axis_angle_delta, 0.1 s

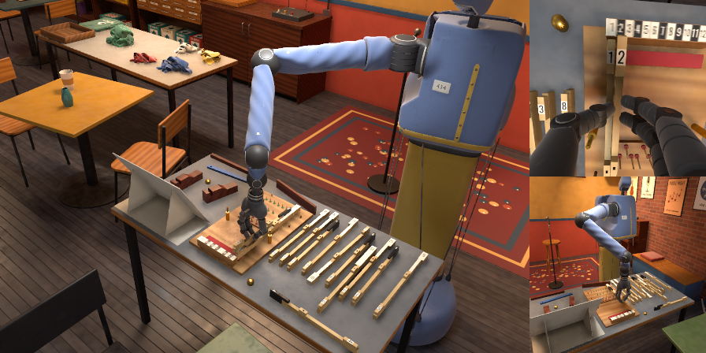R 732 -580 77, 4 -4 -100, -22 -97 3, 6, tips 0 -15 176, 15 13 178, -15 13 178. Base. Camera 1999 87 1293, -75 -37 -55, -45 89 2

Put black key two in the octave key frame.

position: 0.0 0.0 0.0; rotation: 0.11 0.94 -0.32 0.1; gripper: 0.0; thumb: 0.0 1.2 -0.4; index: 0.0 -0.9 -0.3; middle: 0.0 -1.1 -0.4
base: 0.0 0.0 0.0
